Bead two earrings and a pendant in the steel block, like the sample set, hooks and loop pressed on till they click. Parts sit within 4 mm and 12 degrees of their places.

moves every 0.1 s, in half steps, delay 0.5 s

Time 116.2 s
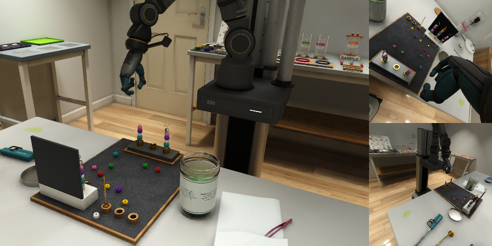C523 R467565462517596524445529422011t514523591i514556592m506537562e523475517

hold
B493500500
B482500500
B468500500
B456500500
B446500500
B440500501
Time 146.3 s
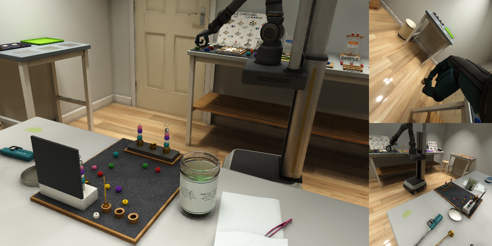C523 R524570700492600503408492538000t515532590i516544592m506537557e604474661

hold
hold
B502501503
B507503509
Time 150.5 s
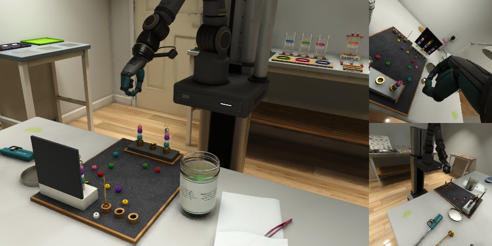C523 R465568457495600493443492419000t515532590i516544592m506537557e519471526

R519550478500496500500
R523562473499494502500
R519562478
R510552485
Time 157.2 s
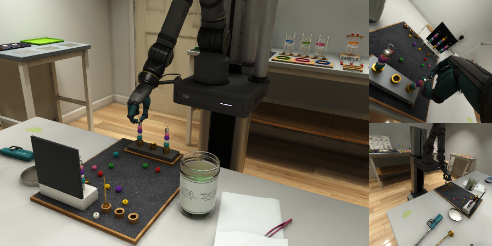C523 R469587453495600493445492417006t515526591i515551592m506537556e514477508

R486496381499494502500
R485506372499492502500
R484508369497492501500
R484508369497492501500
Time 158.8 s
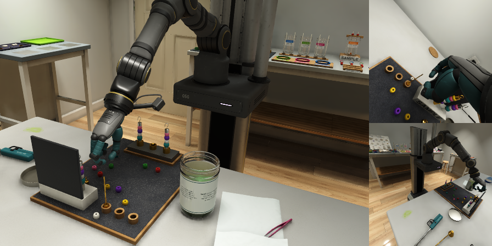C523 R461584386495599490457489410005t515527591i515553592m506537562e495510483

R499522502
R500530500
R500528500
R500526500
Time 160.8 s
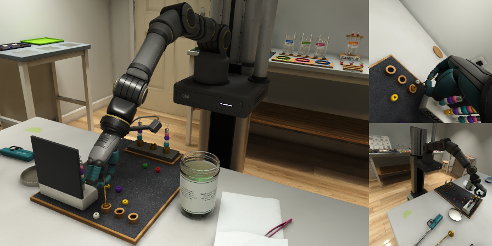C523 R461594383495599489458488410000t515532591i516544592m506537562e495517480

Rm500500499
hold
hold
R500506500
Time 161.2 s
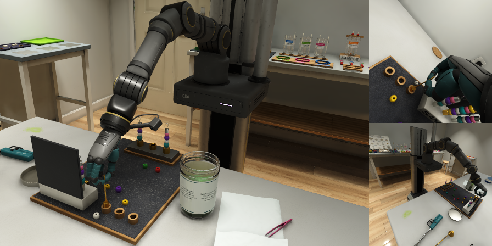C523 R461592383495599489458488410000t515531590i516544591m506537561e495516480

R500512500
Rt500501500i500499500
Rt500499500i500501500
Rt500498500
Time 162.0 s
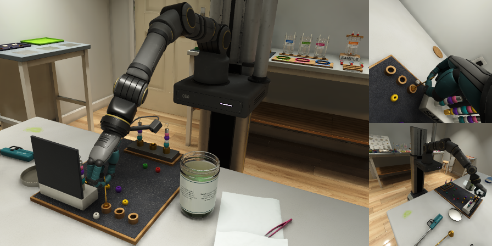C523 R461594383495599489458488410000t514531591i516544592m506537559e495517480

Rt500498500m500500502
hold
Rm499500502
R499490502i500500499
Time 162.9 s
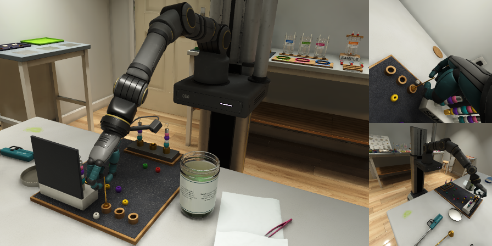C523 R461594383495599489458488410006t514526591i515553592m505537562e495517480

hold
hold
hold
R499510502
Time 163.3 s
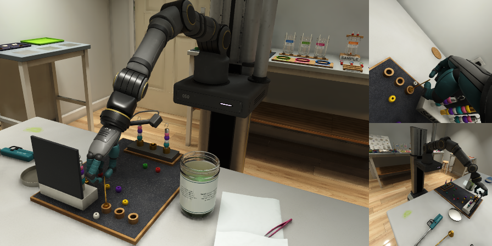C523 R461589383495599489458488410006t514526591i515552591m505537562e495515481

R499520502
R499526502
R498524499
R498516499
hold
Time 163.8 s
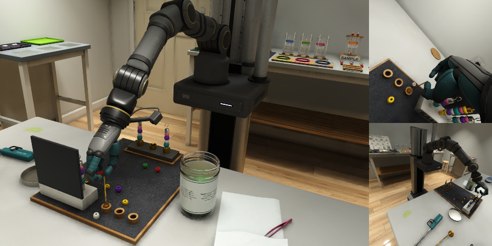C523 R461589383495599489458488410006t514526591i515552591m505537562e495515481

hold
Rt500503500i500498500
Rt500505500i500495500
hold
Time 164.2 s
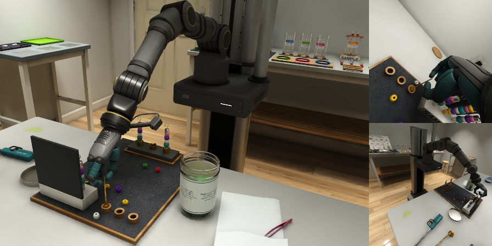C523 R461593383495599489458488410006t514526591i515552591m505537562e495517480

Ri501495500
Rt501503500i501495500
Ri501495500
Rt500503500i500496500
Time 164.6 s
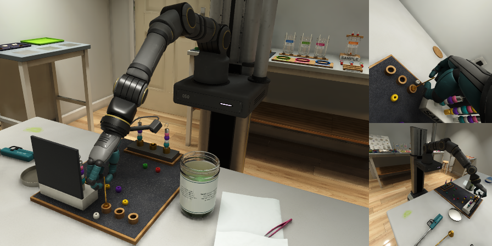C523 R461594383495599489458488410003t514528591i515551592m505537562e495517480

Rt500499500i500499500
R499498502t500500499i500499499m500500499
R499492502m500500498
R499486502t500503499i500498499
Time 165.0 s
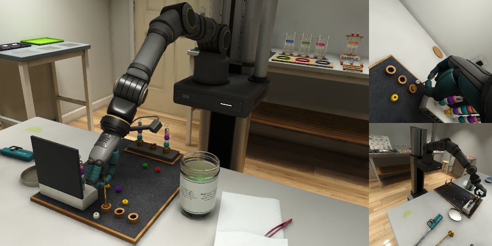C523 R461594383495599489458488410000t515532591i516545592m505537562e495517480

Rm500500498
hold
R500498500
hold
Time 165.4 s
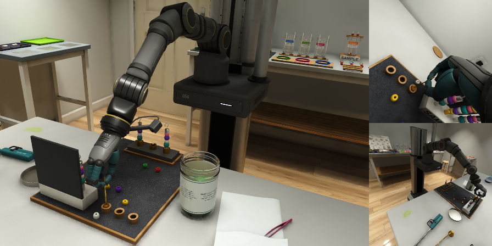C523 R461594383495599489458488410000t515531591i516544592m505537561e495517480

Ri500499500
R500500500
R500506500i500499499
R500512500
Rt500499500i500501500
Rt500495500i499506500m500500502
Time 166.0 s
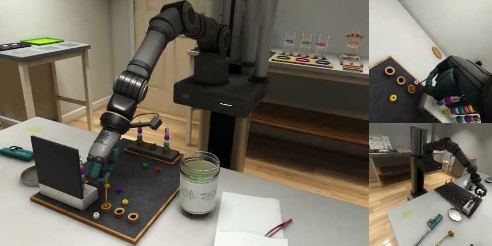C523 R461592383495599489458488410000t514534590i516543592m505537559e495516480

Rt501493501i499509501
R499500502i499508500
Rt500496500m500500502
Rm500500501
hold
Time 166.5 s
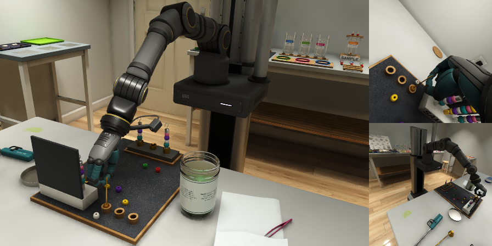C523 R461594383495599489458488410000t514533590i516543591m505537559e495517480

R500496500
R500488500
R500480500
R497474501
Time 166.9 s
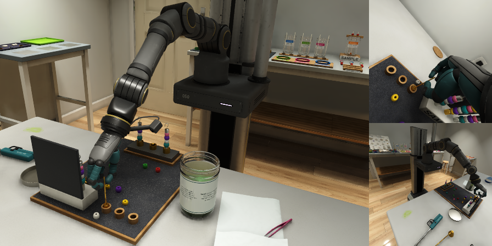C523 R461594383495599489458488410005t515527590i515552591m505537562e495517480

R499474502
R500480500
hold
hold
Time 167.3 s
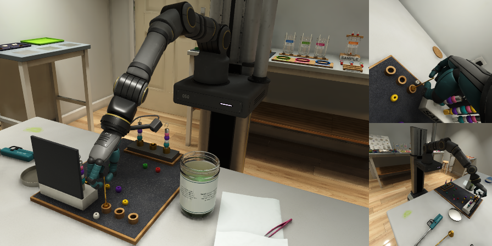C523 R461592383495599489458488410005t515526590i515552591m505537562e495516480

hold
R499510502
R499520502
R499526502
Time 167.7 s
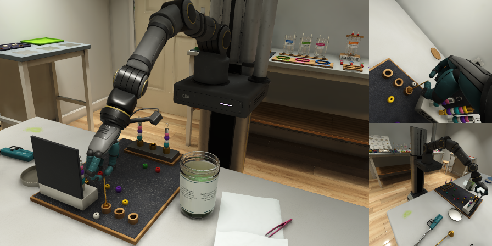C523 R461589383495599489458488410005t515526590i515552591m505537562e495514481

R500524500
R500516500
hold
hold
R497498501t500504500i500498500
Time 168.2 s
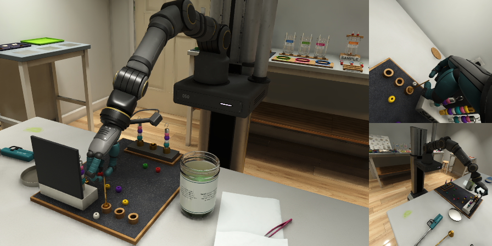C523 R461591383495599489458488410005t515526590i515552591m505537562e495516480

Rt500506500i500496500
Ri500496500
Ri500495500
Rt500502500i500495500
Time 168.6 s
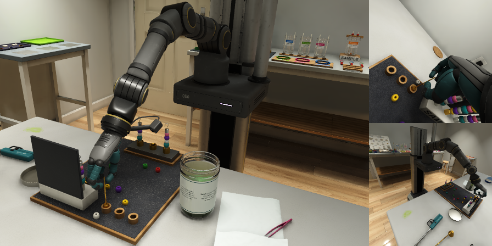C523 R461594383495599489458488410005t515526590i515552591m505537562e496517480

Rt500502500i501495500
Rt500503500i501496500
Rt500499499i500499499
R500498500t501500499m500500499
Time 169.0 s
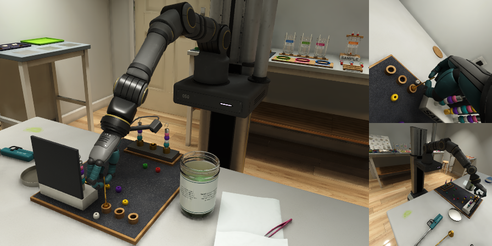C523 R461594383495599489458488410000t515531590i515549591m505537562e495517480

R500492500m500500498
R500486500t500502500i500498500
Rm500500498
hold
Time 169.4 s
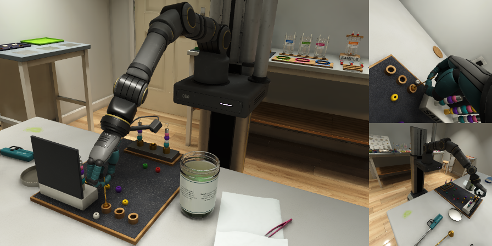C523 R461594383495599489458488410000t514533591i516545592m505537562e495517480

Rt500502499
hold
hold
R499504502
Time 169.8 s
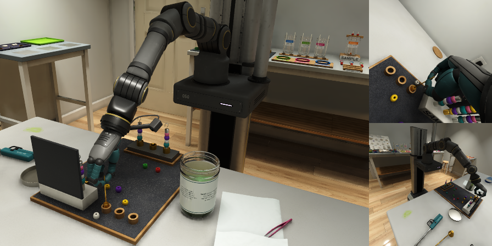C523 R461592383495599489458488410000t515532590i516545592m505537560e495516480

R499510502t500501499
R499512502t500501500i500499500
R500506500t500499500i500501500
Rt500498500i500502500
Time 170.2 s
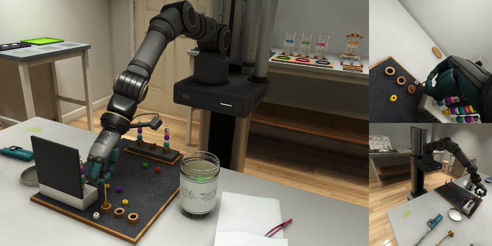C523 R461592383495599489458488410000t514533590i516544592m505537559e495516480

Rt500498500i500502500
Rt500497500i499503500
Rt500495500i499507500m500500501
Rt500496500i499506499m500500502
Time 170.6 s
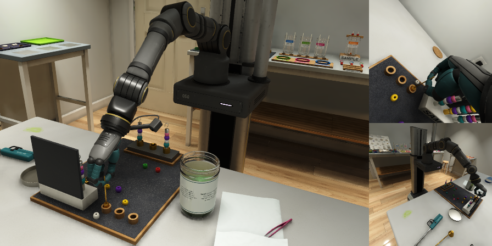C523 R461594383495599489458488410000t514532590i516544592m505537559e495517480

hold
Rm500500502
hold
R499490502
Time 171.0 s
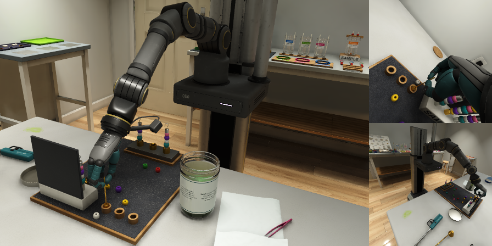C523 R461594383495599489458488410000t514530591i515547592m505537559e496517480

R499480502
R497472501
R500472500
R500480500
hold
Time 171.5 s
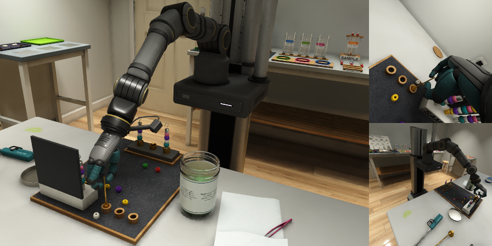C523 R461594383495599489458488410006t514526590i515553591m505537562e496517480

hold
hold
R500510500
R500520500
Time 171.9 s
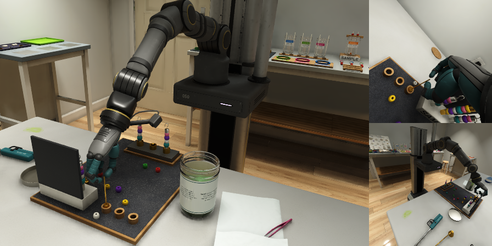C523 R461589383495599489458488410006t514526591i515553591m505537562e496514481

R500526500
R498524499
R498514499
hold
R499502502
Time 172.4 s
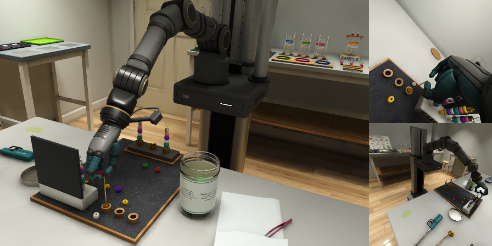C523 R461590383495599489458488410006t514526591i515553591m505537562e496515481

R499500502t500503500i500497500
Rt500506500i500495500
hold
Ri500495500
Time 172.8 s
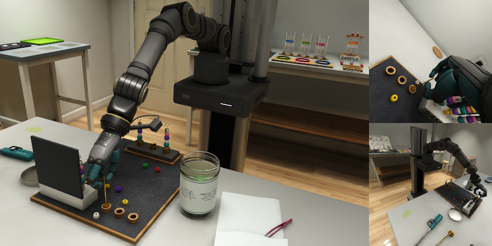C523 R461594383495599489458488410006t514526591i515553591m505537562e496517480

Ri501495500
Rt501502500i501495500
Rt500503500i500496500
Rt500500499i500499499
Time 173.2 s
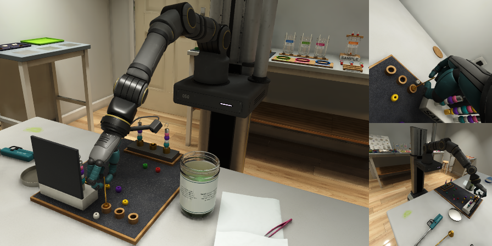C523 R461594383495599489458488410001t514530591i515550592m505537562e496517480

Rm500500499
R500492500m500500498
R500486500t500502499i500498499
Rm500500498
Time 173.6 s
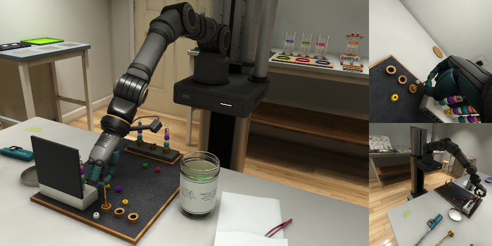C523 R461594383495599489458488410000t515532591i516545592m505537562e496517480

hold
R499498502
hold
hold
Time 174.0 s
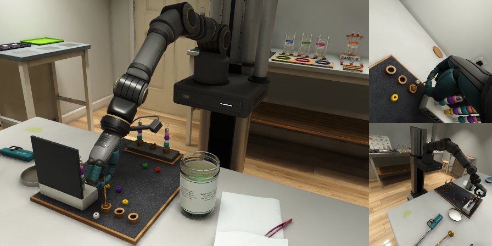C523 R461593383495599489458488410000t514532590i516545591m505537561e496517480

R500478500
R499460502e493480512
R501454509
R505466521
R511480539
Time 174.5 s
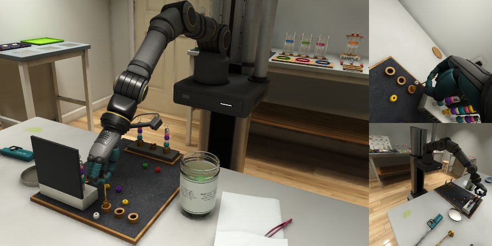C523 R461592383495599489458488410000t514532590i516544592m505537559e496516480

R517490560
R525492585
R529492603
R532492616
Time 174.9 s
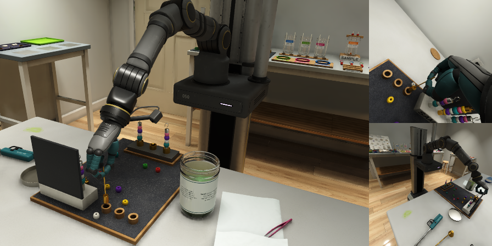C523 R461586384495599489458488410000t514532590i516544592m505537559e495511483

R534492623
R535492625
R537492626
R538492624
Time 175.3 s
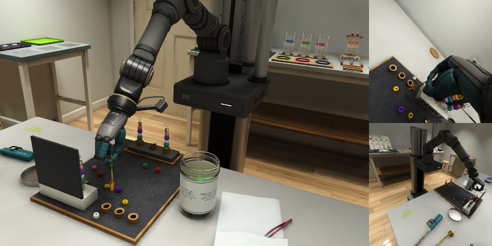C523 R465584395495599489458488410000t514532590i516544592m505537559e500498488

R537492621
R532492611
R528496599
R523506580
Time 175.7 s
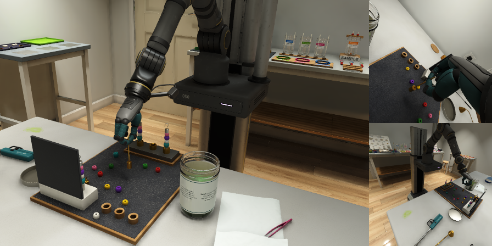C523 R471583416495599488458487410000t514532590i516544592m505537559e510484497

R516518558
R510518536
R504510517
R502504507
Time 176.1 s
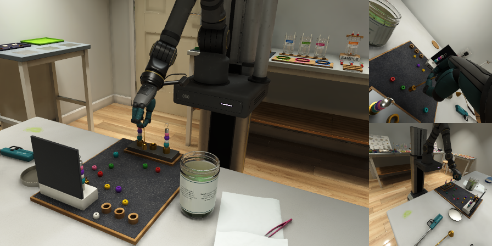C523 R477581437495599488458487410000t514532590i516544592m505537559e517477508

R499500502
hold
hold
R498502499
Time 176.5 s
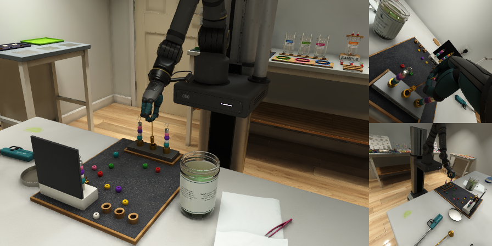C523 R480584447495599489458488410000t514532590i516544592m505537559e518475511

R499506497
R499510497
R501516498t501501500
R500520500i500499500
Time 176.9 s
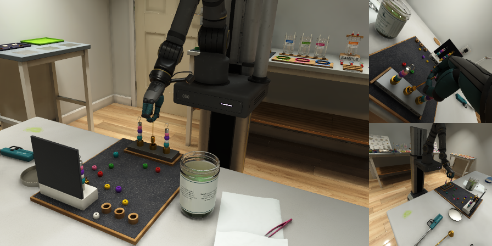C523 R480584447495599489458488410000t514532590i516544592m505537559e518475511

R499522502t500499500i500501500
R498516499t500499500i500502500
Rt500498500i500502500
Rt500497500i500503500
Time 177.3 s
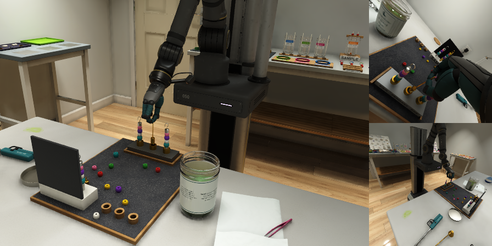C523 R480585447495599489458488410000t514532590i516544592m505537559e518476509

Rt500495500i499506500m500500501
Rt500497500m500500502
R497496501t500498500i499504500
R500480500500496500500m500500502
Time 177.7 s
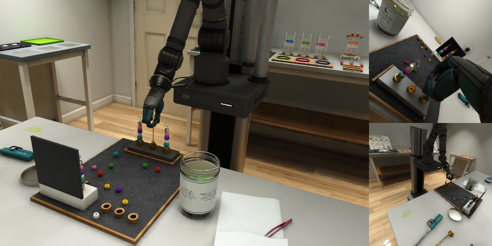C523 R480589447495599489458488410000t514531590i516546592m505537559e517478506

R499460497501492498500t500499500i500502500
R491448479503484499500t500495501i500505500
R475450458503478499500
R460480431504474500500t500496500i499503500e459516480
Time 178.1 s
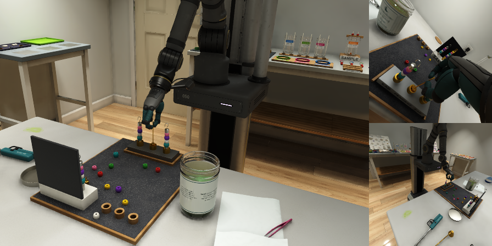C523 R480589447495599489458488410004t514527590i515551592m505537561e517477506

R449518411504474500500e441542441
R445544399504474500500e433562418
R442554394503474499500e434576416
R442554394503476499500
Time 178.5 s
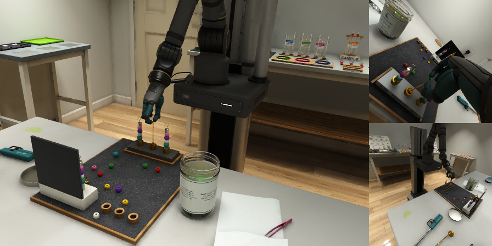C523 R480582445496599490463489408008t514525591i515555592m505537562e516475512

R442554394503476499500
R445552397503476499500
R450552403503476499500
R462550425502482501500
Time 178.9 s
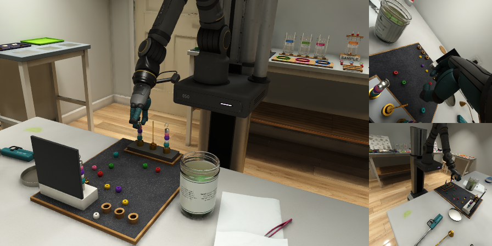C523 R471585430498600492478492403012t514522591i514557592m505537562e505484500

R478544453502488501500
R490528477
hold
hold
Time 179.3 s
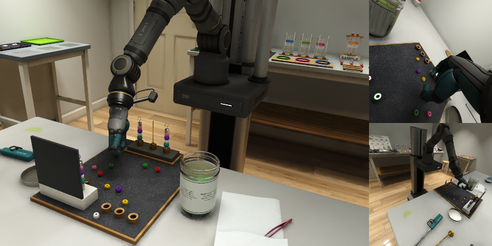C523 R461594412500600494492494400012t514522591i514557592m505537562e498502486

hold
R502516501
R500530500
R500540500
